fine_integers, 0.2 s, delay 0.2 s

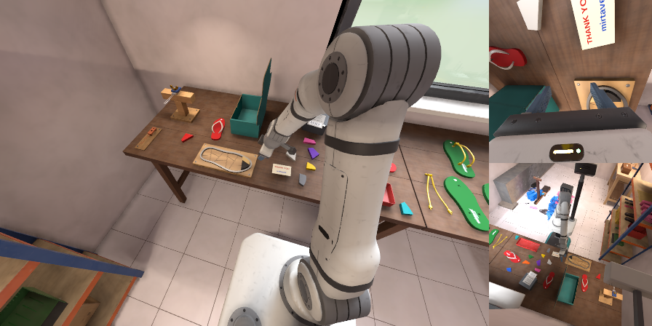R 528 235 81, 37 23 -90, -93 15 -34, 77. Base. Camera -5 172 685, 58 17 -80, 28 -96 0
52816,23474,8115,-17974,20121,-1007,7713,0,0,0

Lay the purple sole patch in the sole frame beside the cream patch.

57327,15063,8443,-21834,17055,-3554,7714,14,-2,-3
